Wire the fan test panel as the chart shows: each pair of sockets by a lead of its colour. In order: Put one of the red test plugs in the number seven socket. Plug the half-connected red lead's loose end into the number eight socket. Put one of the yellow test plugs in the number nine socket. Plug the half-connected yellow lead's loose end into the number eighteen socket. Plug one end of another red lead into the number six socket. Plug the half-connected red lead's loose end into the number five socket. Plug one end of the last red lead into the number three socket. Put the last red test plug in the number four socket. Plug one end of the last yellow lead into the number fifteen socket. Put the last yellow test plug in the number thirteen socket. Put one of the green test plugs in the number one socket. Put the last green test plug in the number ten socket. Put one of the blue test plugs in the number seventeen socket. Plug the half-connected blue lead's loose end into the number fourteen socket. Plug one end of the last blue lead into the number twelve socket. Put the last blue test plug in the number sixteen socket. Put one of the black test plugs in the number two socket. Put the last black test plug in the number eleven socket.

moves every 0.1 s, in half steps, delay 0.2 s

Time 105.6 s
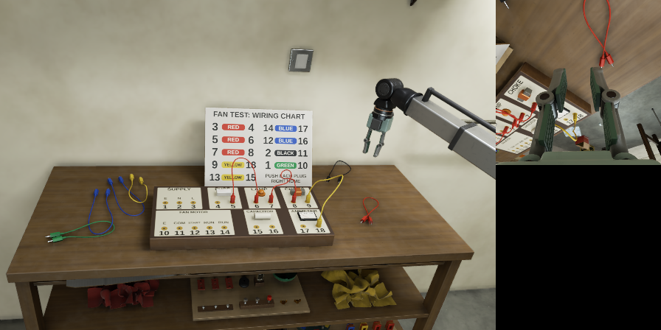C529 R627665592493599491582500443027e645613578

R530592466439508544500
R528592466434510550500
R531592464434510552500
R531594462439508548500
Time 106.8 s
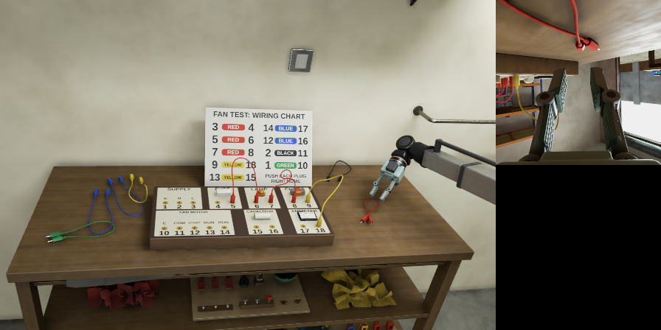C529 R637701578448558438576500436027e678665591

R496504496500500500493
R491510487500498500500
R478522474500494500500
R467534462500492500500
R461544455500490500500
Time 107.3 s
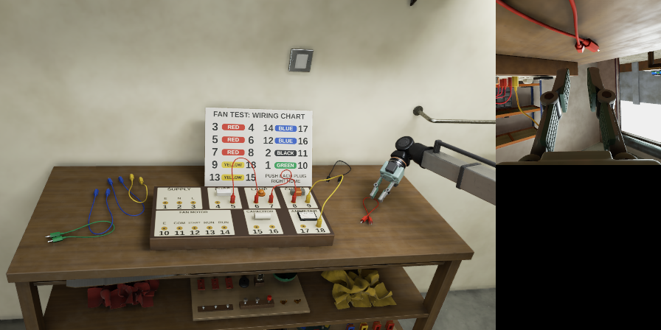C529 R637702577448558438577500436020e677665590

R463546455
R470540464
R478530470500498500500
R476516468
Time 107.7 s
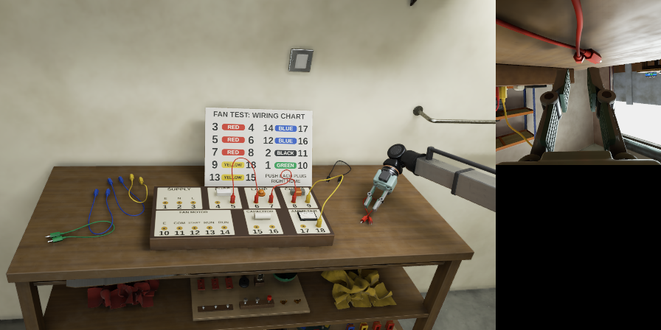C529 R630709570451558435580500440020e671671586

R471508460
R463504451
R461502447
R469502460
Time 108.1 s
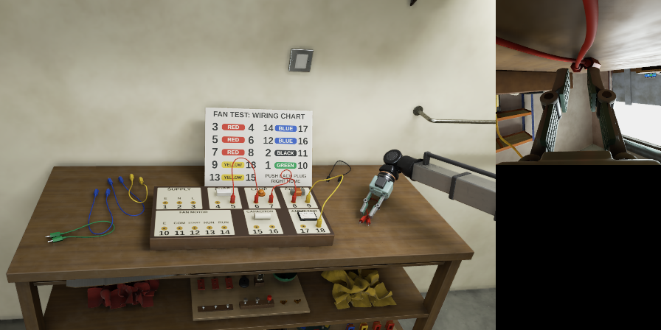C529 R627712565452558435580500440021e667674581

hold
R500504502
R515504521
R520510527
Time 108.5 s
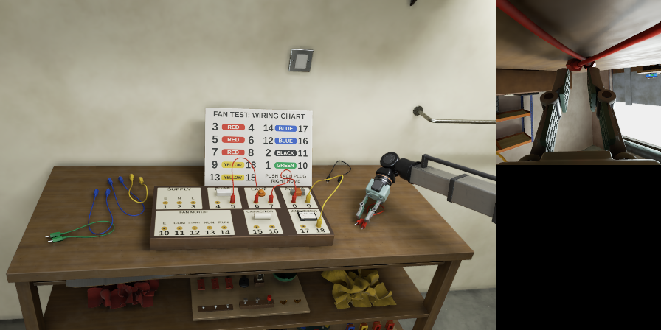C529 R622712558452559435580500440021e663674575

R518510523
R511510515
hold
hold
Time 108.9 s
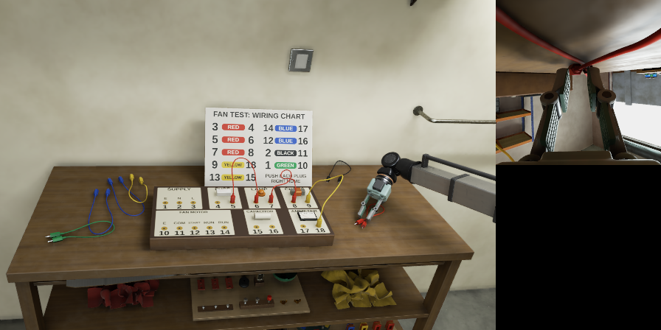C529 R625713562452558435580500440020e665675578

hold
R500500500500500500480
hold
hold
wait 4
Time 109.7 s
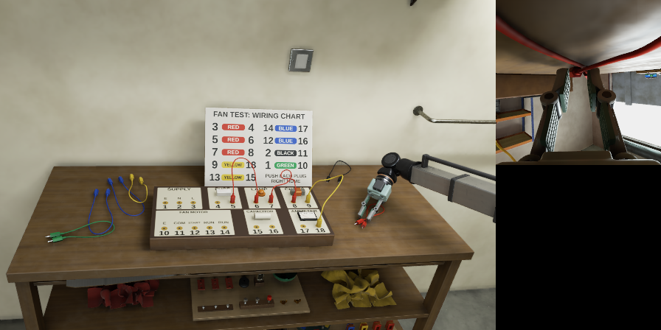C529 R625713563452558435580500440020e665675579

hold
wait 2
R500500500500500500525
hold
hold
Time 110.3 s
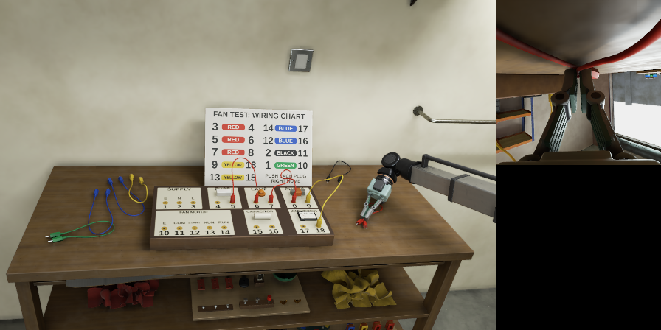C529 R625713563452558435580500440003e665675579

hold
hold
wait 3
R500494500504500496500
R498486498508500495500
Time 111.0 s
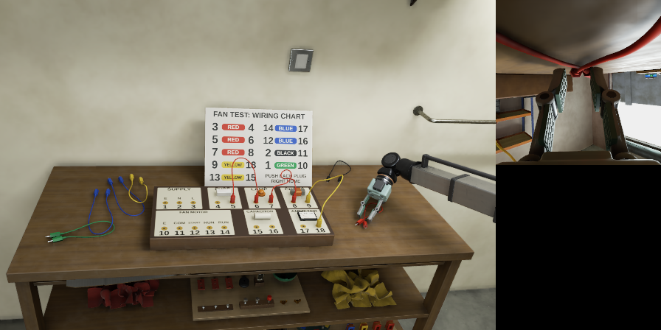C529 R625713563452558435580500440028e665675579

R493476491517502487500
R485472483523506482484
R476474474530510476500
R468482466534514474500
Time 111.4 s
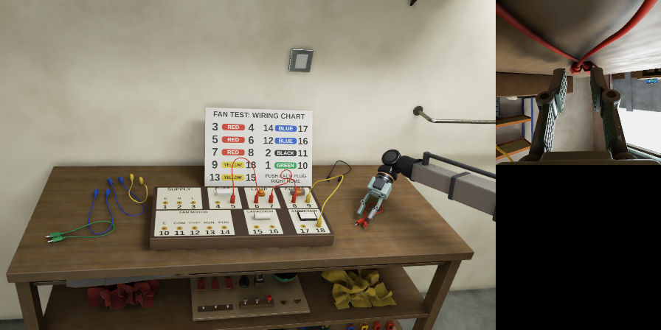C529 R625711562454564438580500440028e665672577

R463492461534516472500
R461502459532516472500
R464516465526516476500
R472528472519512481500
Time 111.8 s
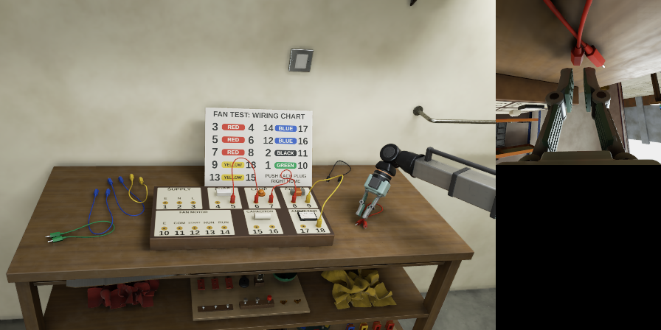C529 R619708557461580455575500434012e658661565

R483532483513508491500
R493528491506504496500
hold
R500508500
